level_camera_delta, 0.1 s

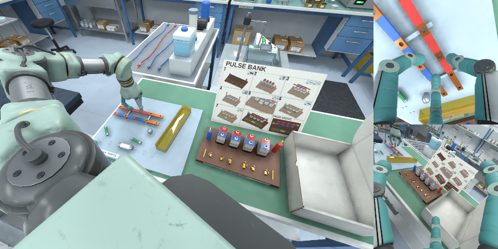R 375 301 -48, -33 12 94, 94 11 32, 142, tips 0 -82 147, 71 41 147, -71 41 147. L -254 565 570, 2 100 5, 30 -5 95, 39, tips 0 28 146, 24 -14 146, -24 -13 146. Base. Head 39 51. Camera 633, 0 78 63, 100 0 0

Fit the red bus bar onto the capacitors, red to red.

R500500500500500500500 L502500499t500499500i500500500m500500500 B500500500
